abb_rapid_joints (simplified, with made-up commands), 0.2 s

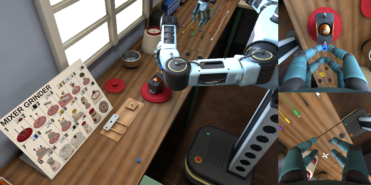R joints 69 75 -57 110 -91 103 68, 430 -355 201, 0 0 -100, -83 56 0, 36, tips 19 -26 131, 19 26 131, -19 26 131, -19 -26 131. L joints 82 36 -80 102 -95 97 56, 460 109 161, 0 0 -100, 98 -18 0, 8, tips 19 12 131, 19 -13 131, -19 -7 130, -19 4 130. Torso joints 665. Base. Camera 148 926 815, 35 -62 -70, -87 -49 0
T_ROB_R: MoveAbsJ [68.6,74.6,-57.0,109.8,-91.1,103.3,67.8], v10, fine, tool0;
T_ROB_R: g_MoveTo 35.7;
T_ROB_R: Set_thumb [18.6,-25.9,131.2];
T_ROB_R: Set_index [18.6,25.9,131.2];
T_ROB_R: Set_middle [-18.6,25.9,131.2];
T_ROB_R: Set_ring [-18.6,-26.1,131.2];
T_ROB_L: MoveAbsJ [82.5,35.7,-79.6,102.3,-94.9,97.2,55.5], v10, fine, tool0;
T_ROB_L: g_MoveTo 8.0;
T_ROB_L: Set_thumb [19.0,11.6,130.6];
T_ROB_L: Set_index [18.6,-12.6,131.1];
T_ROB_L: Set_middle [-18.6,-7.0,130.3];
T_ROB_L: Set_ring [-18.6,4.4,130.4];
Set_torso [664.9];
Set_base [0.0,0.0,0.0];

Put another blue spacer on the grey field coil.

T_ROB_R: g_MoveTo 35.8;
T_ROB_R: Set_thumb [18.6,-26.1,131.2];
T_ROB_R: Set_index [18.6,26.0,131.4];
T_ROB_R: Set_middle [-18.6,26.0,131.4];
T_ROB_R: Set_ring [-18.6,-26.2,131.4];
T_ROB_L: MoveAbsJ [81.9,35.7,-80.0,102.2,-95.5,96.5,55.4], v30, fine, tool0;
T_ROB_L: g_MoveTo 0.0;
T_ROB_L: Set_thumb [18.9,3.3,127.4];
T_ROB_L: Set_index [18.6,1.2,125.5];
T_ROB_L: Set_middle [-18.6,3.5,125.5];
T_ROB_L: Set_ring [-18.6,-7.0,124.6];
Set_base [0.2,0.2,0.0];
